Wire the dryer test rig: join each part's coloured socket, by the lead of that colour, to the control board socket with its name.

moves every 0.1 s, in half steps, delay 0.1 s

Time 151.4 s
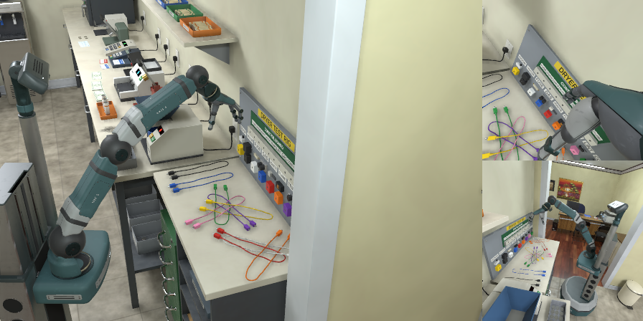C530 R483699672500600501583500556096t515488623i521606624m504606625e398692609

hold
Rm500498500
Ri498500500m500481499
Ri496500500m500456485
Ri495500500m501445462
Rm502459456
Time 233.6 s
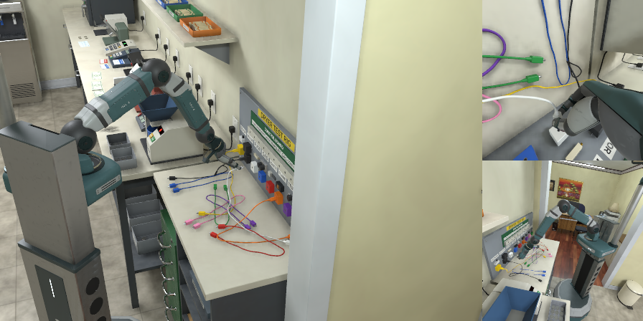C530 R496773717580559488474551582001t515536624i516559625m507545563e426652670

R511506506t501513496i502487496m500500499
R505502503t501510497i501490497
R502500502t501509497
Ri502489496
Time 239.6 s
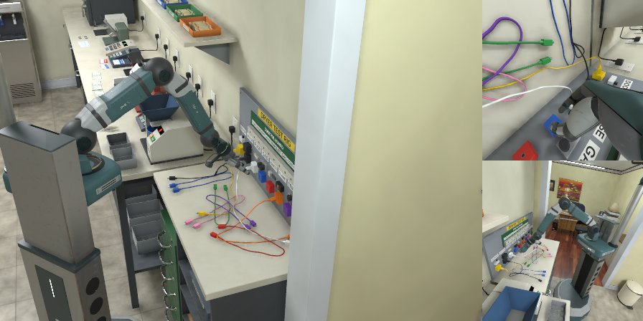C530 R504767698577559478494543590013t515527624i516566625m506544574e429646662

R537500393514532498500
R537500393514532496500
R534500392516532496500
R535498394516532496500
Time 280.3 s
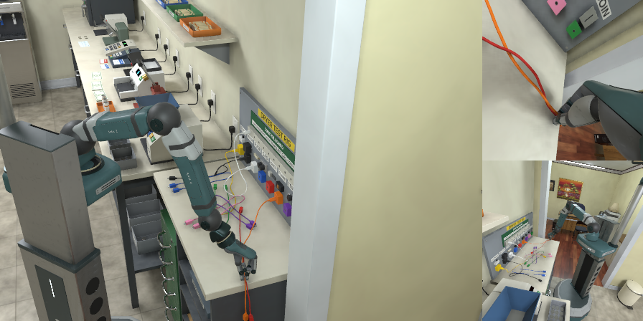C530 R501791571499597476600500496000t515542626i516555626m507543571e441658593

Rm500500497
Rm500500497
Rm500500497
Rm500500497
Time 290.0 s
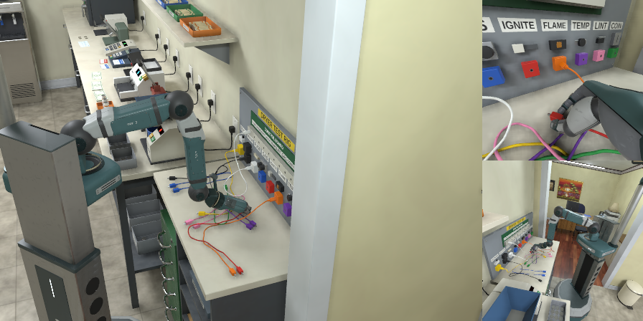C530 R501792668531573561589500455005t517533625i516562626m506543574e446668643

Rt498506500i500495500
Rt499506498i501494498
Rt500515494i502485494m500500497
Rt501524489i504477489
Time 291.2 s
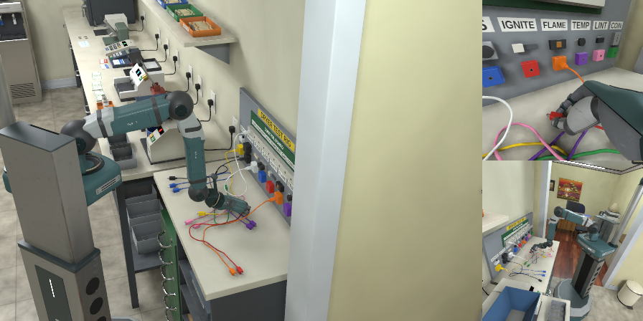C530 R501792668531573561589500455000t517536624i518559625m507544567e446668643

R500468500502502502500t503525490m500500497
R502450502511508508500t504518493i501482492
R501446504519516517500t504511497i499489496m500501498
R503454506526524522500m500501499
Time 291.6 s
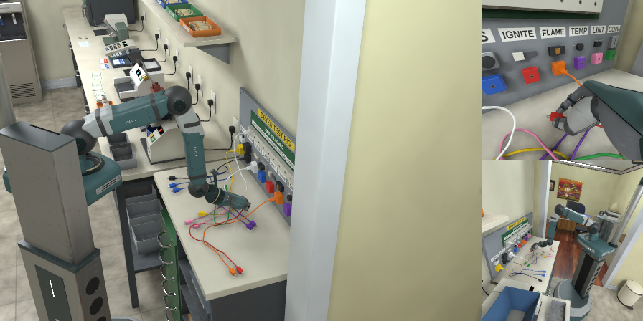C530 R501786668530572563588504453000t515536624i518559625m507544564e445662642

R503464508528528526500m500501499
R503472510528530528500t502514495i502488496
R501474510528530528500t502512496i502489497
R501476508526532526500
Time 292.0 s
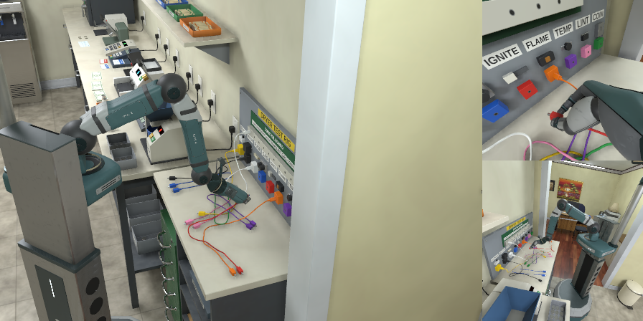C530 R502776670531563571571534439002t517536624i516559625m507545562e440650643

R501478508524532527500t501511496i502488496
R501478510524534527500
R501478510522536527500
R503478510520536527500
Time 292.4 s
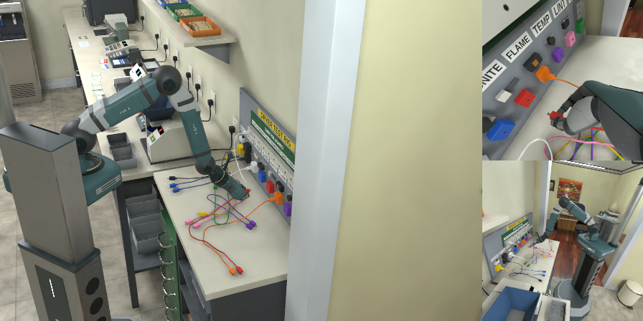C530 R502772672537557574550555433002t518536624i516559626m507545562e437646643

R510482513520534525500
R523496517515530522500
R535510521511524517500
R541520520505512509500
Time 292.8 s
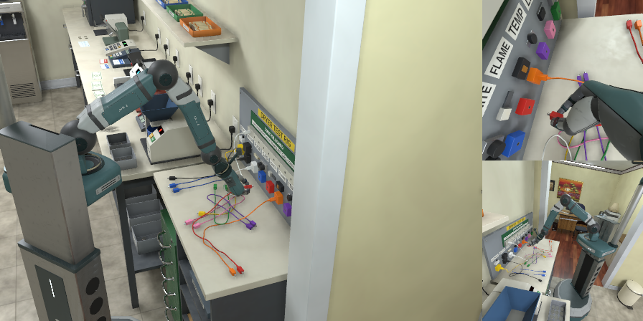C530 R506769675546554571519572433002t518535624i516559626m507545562e436644645

R541524516t500513496i502487495
R532518509500500500500t500511497i502488496
R521510507
R513504504
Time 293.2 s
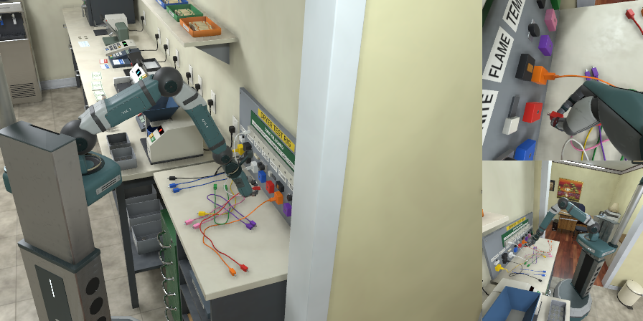C530 R513773678547554570514574434002t518535624i516559625m507545562e438650646

R506502501t500512496
R502502500
hold
hold
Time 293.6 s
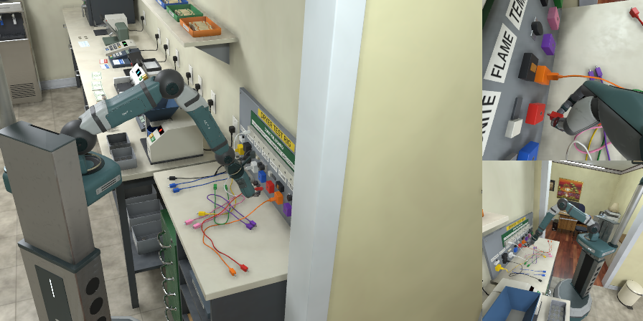C530 R515774678547554570515574434002t517536624i516559626m507545562e439651646

R506498501
R511498504
R513500504
R511500504
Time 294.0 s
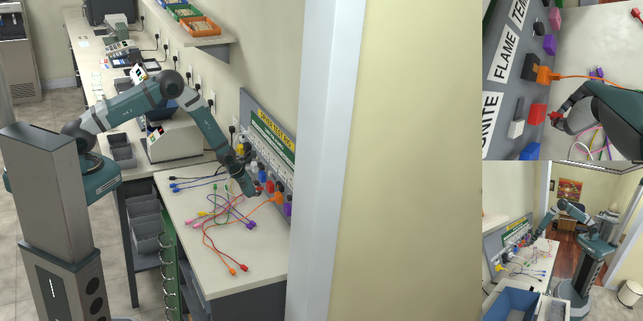C530 R516773679547554570515574434002t517536624i516559626m507545562e439652646

R509500503
R509498503
R509498503
R507500503500502502500
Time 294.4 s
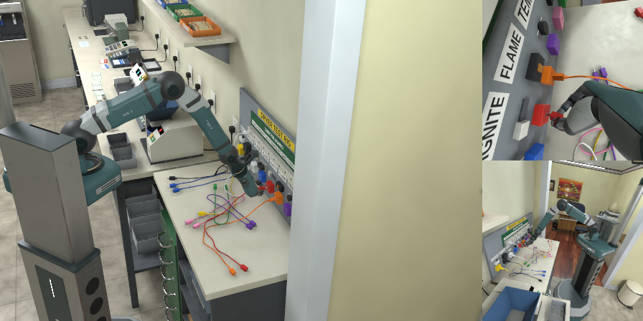C530 R518774679547554570515574434002t517536624i516559626m507545562e440653647

R509498505501504504500i502486495
R511498504501506506500t502515495i502484494
R513498506501506508500t503517494i503481493
R513498508501506506500t504520492i504479491
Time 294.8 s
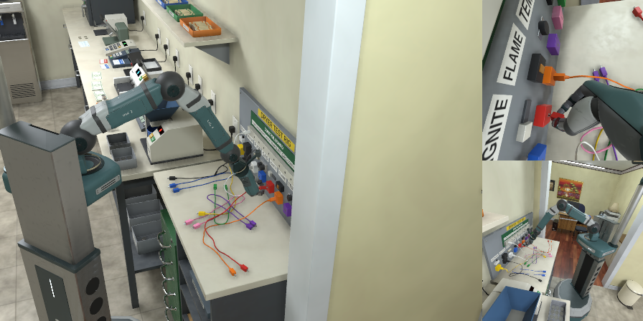C530 R519773680547555569511574434001t515536624i516559625m507545562e440653647

R511500506501504504500t505522491i504477490
Rt506524490i505475489
Ri503474488
hold
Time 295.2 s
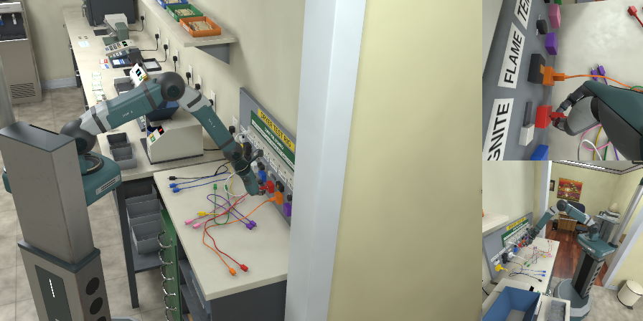C530 R520773680547557568506575434000t514537624i517559626m507545562e440654647

Rt507523490i505475489
hold
Rt507525489i505473487
R509500505t508528488i506471486
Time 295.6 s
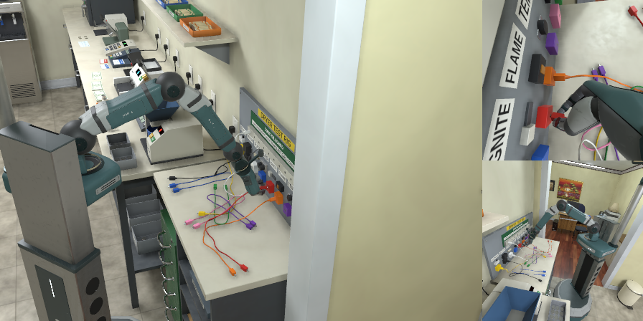C530 R520773680547557568506575434000t514537624i516559625m507545562e440654647

R513500506t508528487i506470485
R515500508500502500500
R520498511501504504500
R522498513501506506500
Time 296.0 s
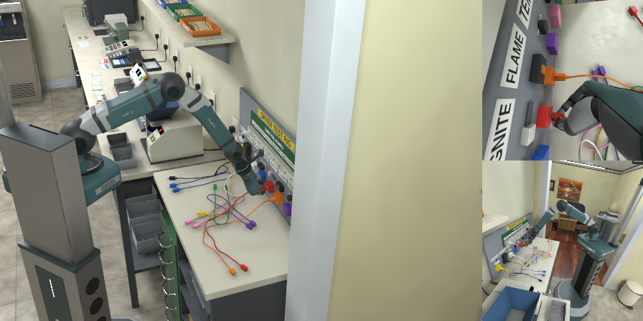C530 R520773680547557568505575434000t514537624i516559625m507545562e440654647

R522496513501506506500
R520496513501504504500t505528487
hold
hold
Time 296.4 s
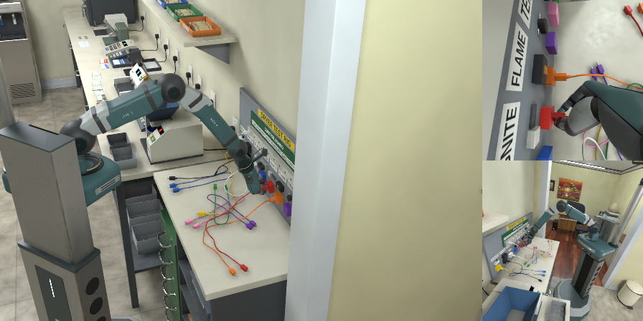C530 R522773681546559566499575434000t512539623i515561626m507545562e440655647

hold
hold
R507502505500494490500
R500502500501488482500
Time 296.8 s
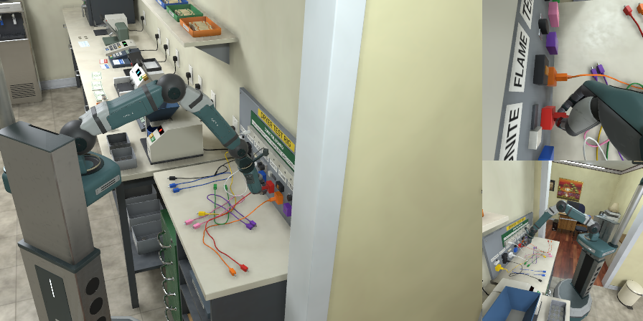C530 R522773681546558567501575434000t510540622i515561626m507545562e440655647

R498504498499488482500
R498502498500490486500
R498502500499494492500
Rt504524489i505471487
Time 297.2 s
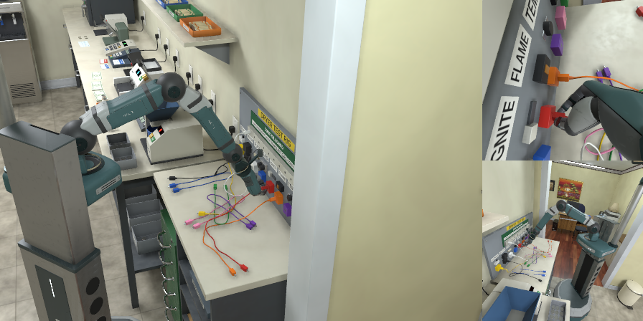C530 R521773680547554570513574434000t513539623i516561626m507545562e440654647

Rt503520492i504476490
Rt503518493i504477491
Rt503520492i502475490
Rt503523490i498473488
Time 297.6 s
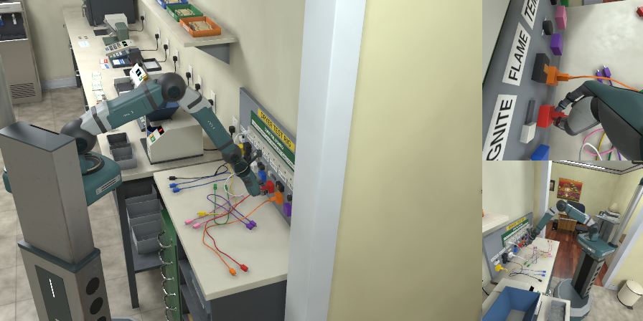C530 R521774680547554570513574434000t513538623i521560626m507545562e440654647

Rt504526488i500471486
Rt506528487i505470485
Rt506525489i504473488
Rt504516494i503483494
Rt501503499i501497499
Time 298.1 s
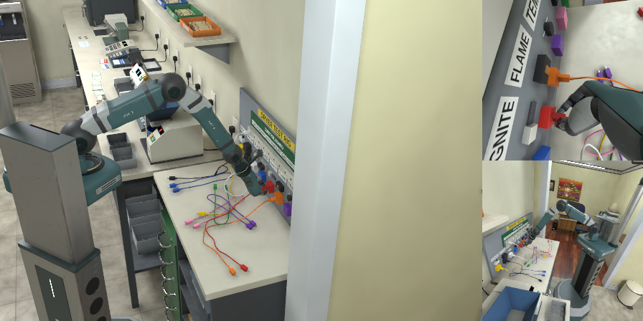C530 R522773680547554570513574434000t511538623i516560626m507545562e440654647

Rt500498500i499502500
Rt500496500i499503500
Rt501492500i499506499m500500502
Rt502492500i499505499m500499506
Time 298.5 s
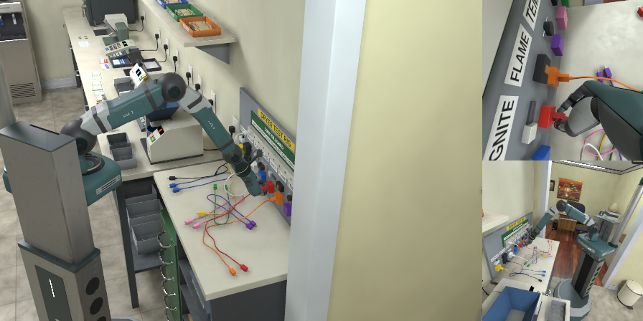C530 R521773680547554570513574434003t511536623i516563626m507545562e440654647

Rt503494501i499503500m500498507
Ri499500500m500499507
R495496495t502499501i500498500m500500503
R485488484500502500500i500498500m500500502
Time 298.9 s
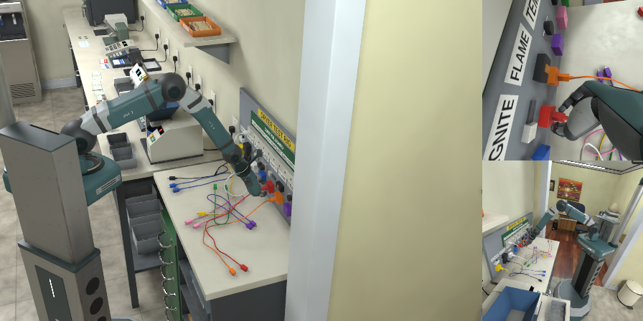C530 R521773681547554570513574434012t514528624i515568626m507543569e440654647

R478480473498498498500m499500502
R475476465489486494500
R478478463482472491500m500500502
R487484468478464489500m500500502
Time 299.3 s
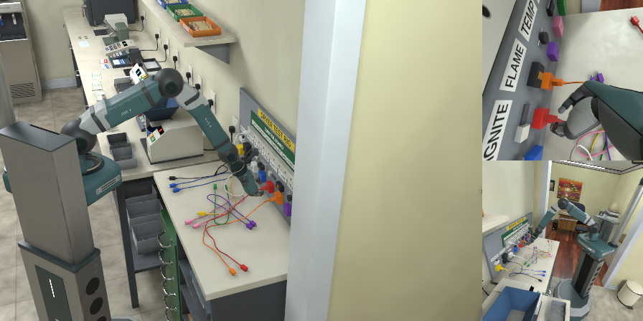C530 R516769674544556570520570432012t515528624i515566626m506543572e438647643

R494490473474458488500m500501502
R497494478474456488500
R499496480474458488500
R499496482474458488500
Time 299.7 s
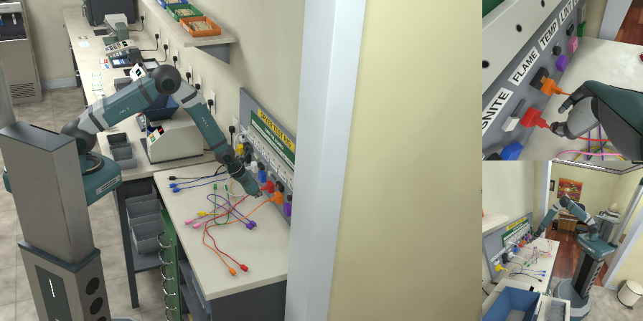C530 R514768669528566570547554430012t515528624i515566626m506544574e438645639

R499496482472458488500
R500496484472458488500
R498498484472458488500
R498500484472458488500
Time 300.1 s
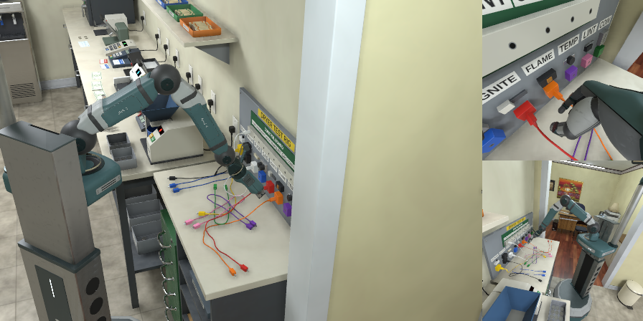C530 R514767665514578561572535440012t515528624i515566626m506544574e437644637

R498500486472458488500
R498500486472460488500
R496500486470458488500
R496502486470458490500
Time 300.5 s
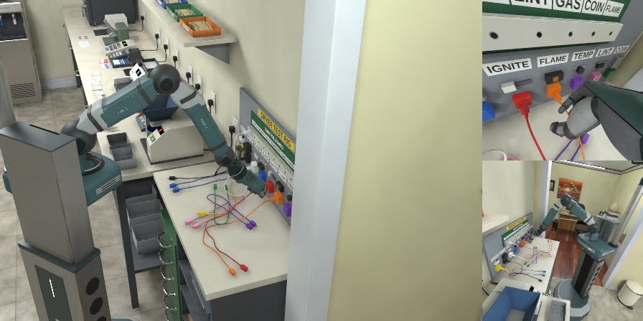C530 R513768661505587548588519456012t515528624i515566626m506544574e437643636

R498502488470460490500
R498502488470460488500
R496504488470460488500
R496504488470460488500
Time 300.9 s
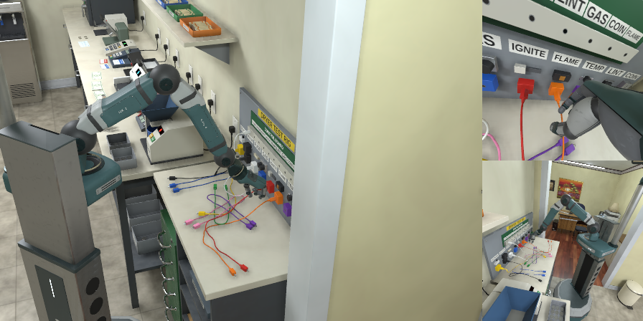C530 R512769657501597526599503486012t515528624i515566626m506544574e437643635

R494506489470460490500
R494506489470462490500
R494508489470462490500
R494508489472464490500
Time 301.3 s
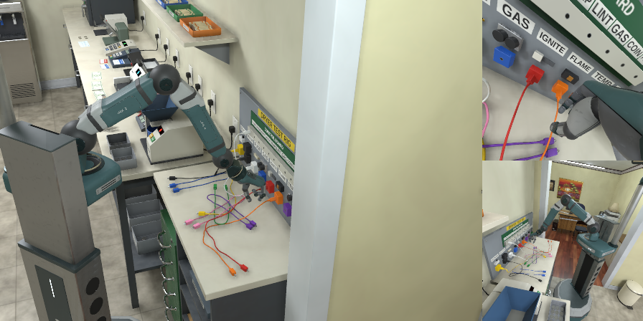C530 R511770654504600504599495516012t515528624i515566626m506544574e438643635

R495506491474466490500
R495506491474468490500
R495508491474470492500
R495510491476472491500
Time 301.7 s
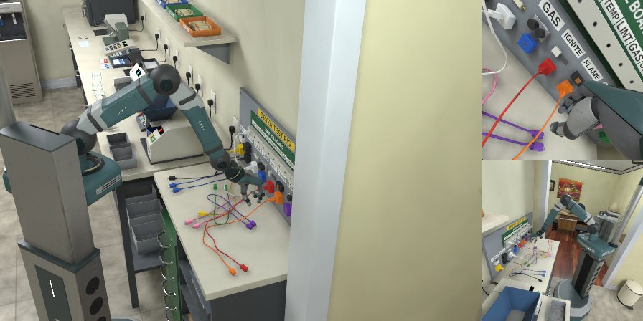C530 R510771651513598486591494541012t515528624i515566626m506544574e438643635

R495512493476474491500
R497514492479474493500
R497520492479476493500
R497526492483480494500
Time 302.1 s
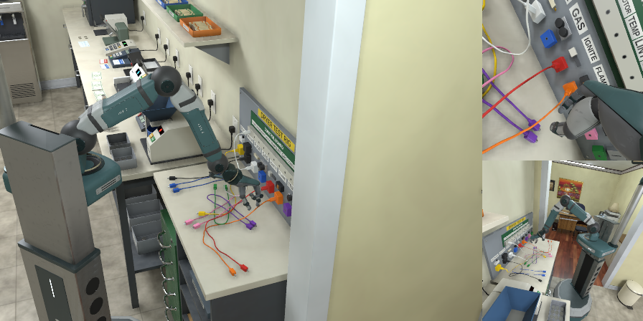C530 R510774649523594473581497559012t515528624i515566626m506544574e439646636

R497530494487486496500
R498528498
R498522500
R500512500500500500500
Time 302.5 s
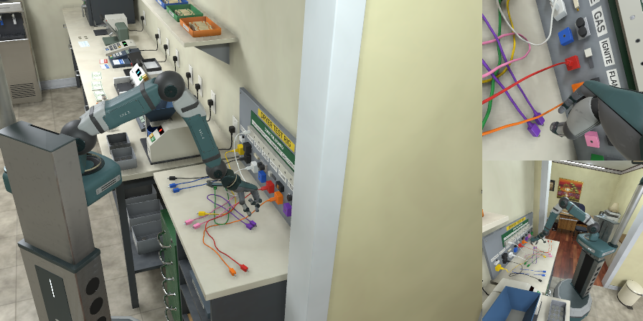C530 R509780648528591468576500565012t515528624i515566626m506544574e441650636

R500506500
hold
hold
hold
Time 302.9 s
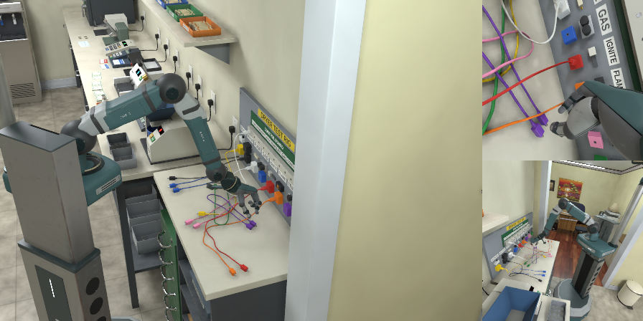C530 R509781648528591468576500565012t515528624i515566626m506544574e442651636

R511512490495496497500
R523526480491492491500
R527538478490492489500
R522542483491494491500
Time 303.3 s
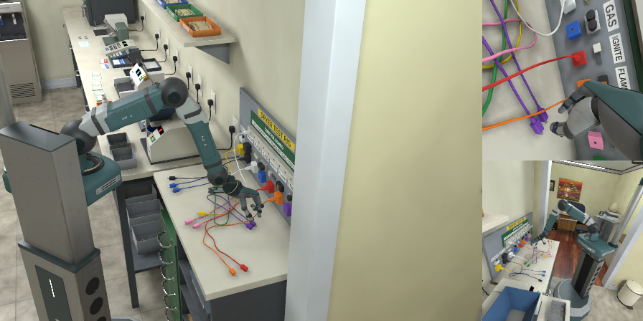C530 R514786645533587465573500568012t515528624i515566626m506544574e444656635

R508536489493496495500
R497526496
R488514498
R482504501500500500500
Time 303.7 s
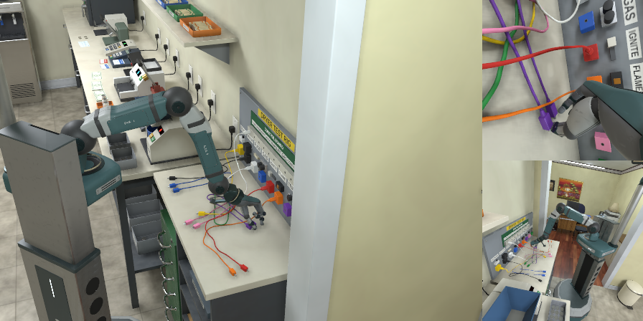C530 R514791643536586463572500570012t514528624i515566626m506544574e446662635

R481502505500498500500
R483502509
R486502514500496500500t501500500
R489502518
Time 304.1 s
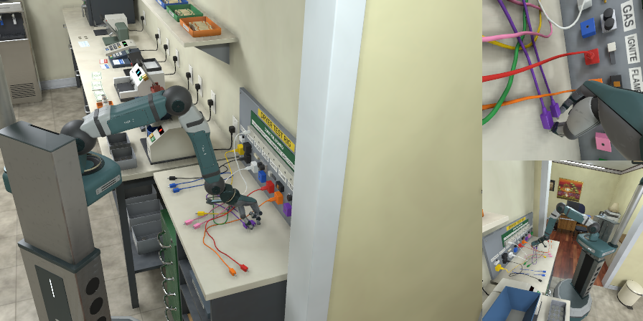C530 R511791644537586464571499571012t514528624i515566626m506544574e446661635

R489504518500496502500i499500499
R489504518i500500499
Rt502500500
hold
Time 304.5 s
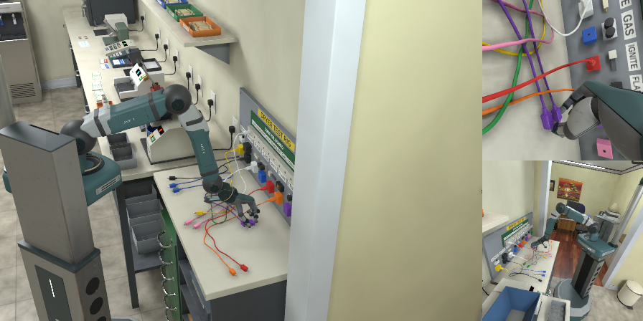C530 R509792648537586465569500572012t513528624i515565625m506544574e445661637

Rt503500500
Rt502506499i500498500m500500499
Rt503513497i502490498m500500497
Rt503522493i503482494
Rt503523492i503479492m500500497
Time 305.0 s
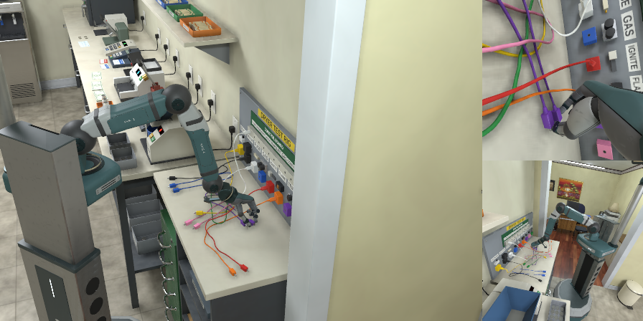C530 R509792648537586465569500572003t515535623i516561624m506544573e445661638

Ri503481492m500500497
R498502500m500500497
Rt503520492i503481493m500500497
Ri503480493m500500497
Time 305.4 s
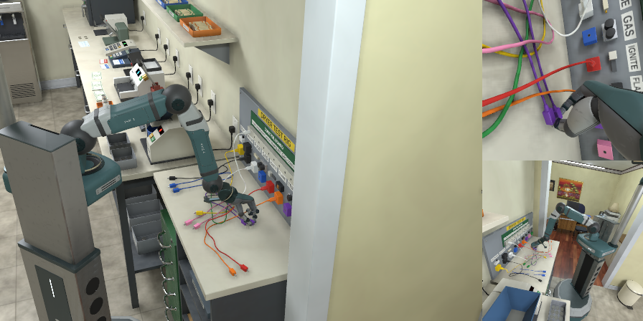C530 R509792648537586465569500572000t515537623i516560624m506544569e445661638

R500502500m500500497
R507502491t503522492i504479492m500500497
R513500482498502500500
R521500477500504500500t503523491i504479491m500500497
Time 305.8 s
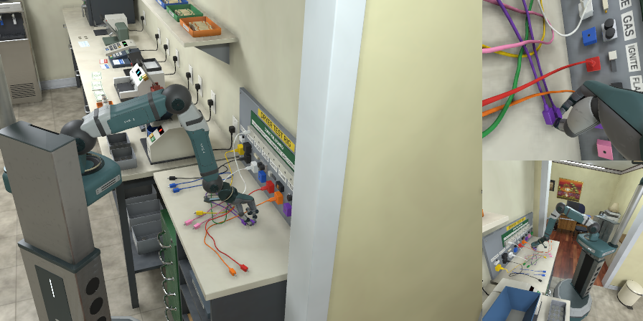C530 R509792648537586464569500572000t514536623i516559624m506544566e445661637

R522504474500506500500
R519506477500506502500
R515508482
R508508487
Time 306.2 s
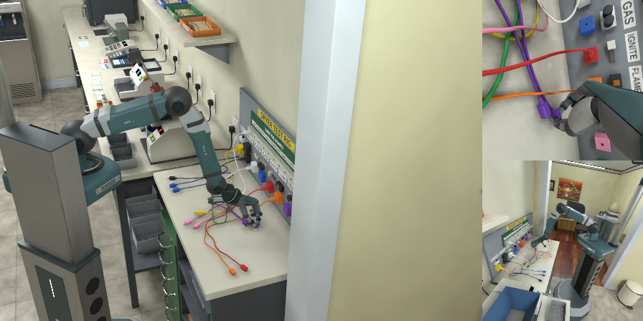C530 R514791643536586463572500569000t512537623i519559624m506544563e446662634

hold
R501508494
hold
hold
Ri501479491m500501500
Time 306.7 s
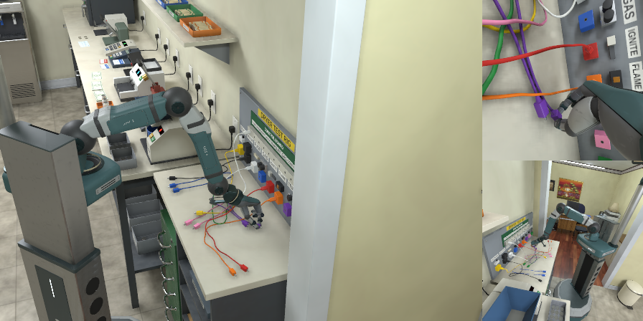C530 R514791642536586463572500569000t511537623i519558624m506544563e446662634

Rt506517493i500483493m500500501
Rt505505498i500495498m500500503
Rt504494501i499505501m500500507
Rt504492501i499507501m500499509
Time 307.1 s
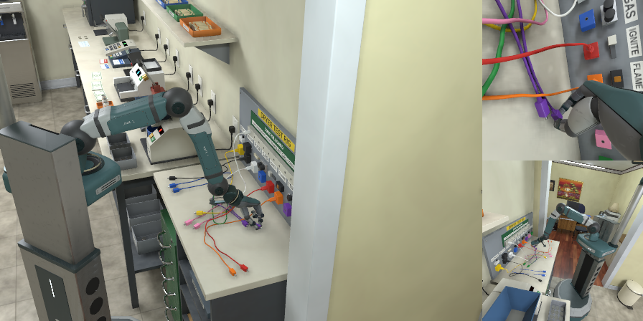C530 R514791642536586463572500569002t513535623i517559624m506544565e446662634

Rt502492501i498508502
Rt502493501i499508502m500500505
Ri499507502
Ri499507501
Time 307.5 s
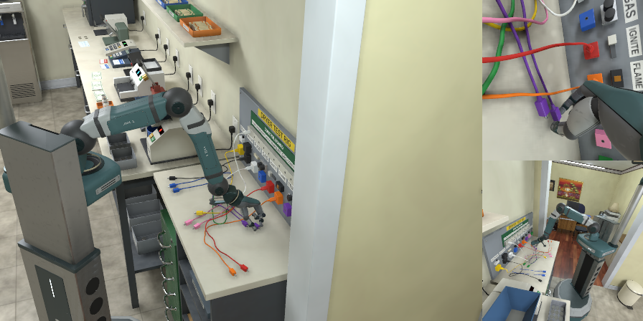C530 R514791642536586463572500569010t514528624i515563625m507543573e446662634

Rt502497500
hold
hold
Ri500502500
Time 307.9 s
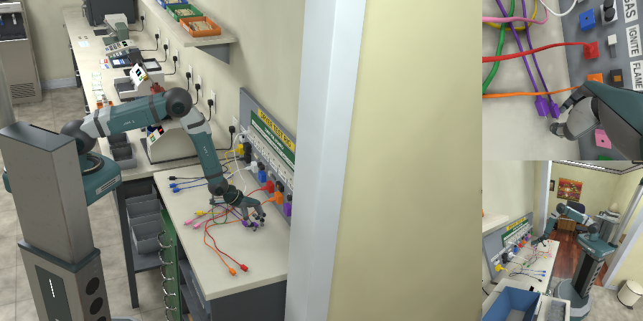C530 R514791642536586463572500569015t515526624i515567625m507544574e446662634

R500504500t502509498i502491498m500500498
R497502507t502519495i503481494m500500497
R494500515500498500500t503526492i505475491m500500497
R492498517500496500500t502518494i503483494m500500497
R494498513t499487504i497515505m500500503
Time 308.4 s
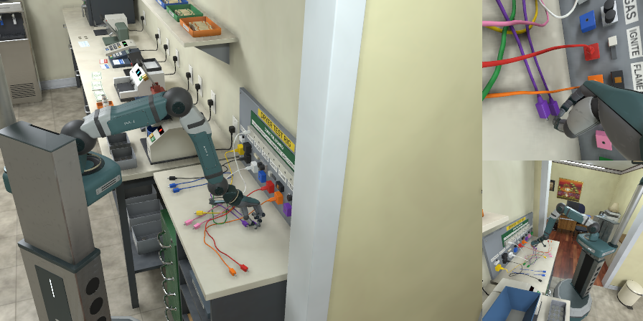C530 R514792643536586463571500570000t516542620i519551621m507544571e446662635

R495500509t499486504i497515505
R499500504
Ri499506501
Ri499504500
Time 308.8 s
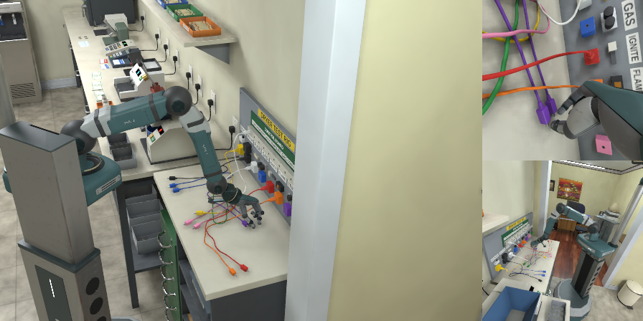C530 R513791645536586464571500571010t515529624i516564625m507544575e446661636

R500500500t500507500i500496500
R500500500t500506500
R502502502t500506500
Rt500505500i500494500
